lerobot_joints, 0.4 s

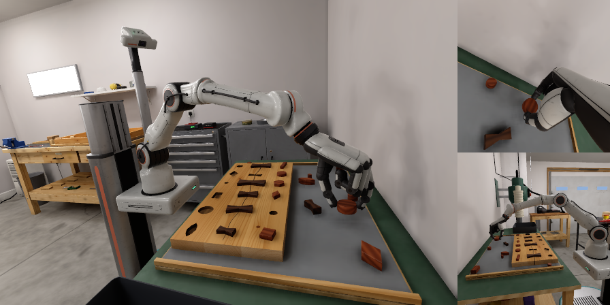R joints 24 42 61 3 44 -34, 829 -277 71, 6 -1 -100, 98 -17 6, 23, tips 22 36 176, 21 98 178, 9 63 90, -14 58 81, -31 58 73. Torso joints 394. Base. Camera 727 -876 369, -31 92 -25, 95 29 -10
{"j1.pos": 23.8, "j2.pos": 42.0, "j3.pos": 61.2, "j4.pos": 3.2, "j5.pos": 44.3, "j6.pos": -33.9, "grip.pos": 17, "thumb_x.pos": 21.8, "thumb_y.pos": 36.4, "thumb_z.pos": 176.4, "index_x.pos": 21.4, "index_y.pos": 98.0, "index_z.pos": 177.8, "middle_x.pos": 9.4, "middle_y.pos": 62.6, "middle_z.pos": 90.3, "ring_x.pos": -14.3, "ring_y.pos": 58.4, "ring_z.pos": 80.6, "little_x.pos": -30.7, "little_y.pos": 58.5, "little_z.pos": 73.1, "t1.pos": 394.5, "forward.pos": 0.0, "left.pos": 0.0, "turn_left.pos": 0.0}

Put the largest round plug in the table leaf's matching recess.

{"j1.pos": 27.6, "j2.pos": 28.4, "j3.pos": 79.6, "j4.pos": 9.8, "j5.pos": 40.3, "j6.pos": -41.0, "grip.pos": 6, "thumb_x.pos": 22.4, "thumb_y.pos": 46.7, "thumb_z.pos": 174.2, "index_x.pos": 22.8, "index_y.pos": 86.8, "index_z.pos": 175.5, "middle_x.pos": 9.4, "middle_y.pos": 64.4, "middle_z.pos": 88.7, "ring_x.pos": -14.2, "ring_y.pos": 60.3, "ring_z.pos": 79.1, "little_x.pos": -30.6, "little_y.pos": 59.3, "little_z.pos": 72.5, "t1.pos": 394.4, "forward.pos": 0.0, "left.pos": 0.0, "turn_left.pos": 0.0}
